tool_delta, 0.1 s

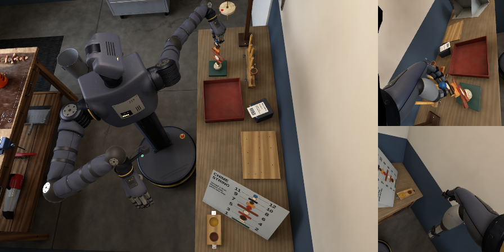R -303 1061 173, 0 100 0, 43 0 -90, 96, tips 15 -12 123, 21 106 124, 4 106 125, -13 107 122, -28 104 102. L 23 1330 1128, 0 100 -1, -62 0 79, 18, tips 15 -28 125, 23 -61 124, 6 -62 125, -10 -43 56, -22 -42 51. Camera 2424, -11 92 38, 99 12 0

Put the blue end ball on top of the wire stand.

R500500500 L498500500500499499506t500502500i500495501m500495500r500500500l501501501
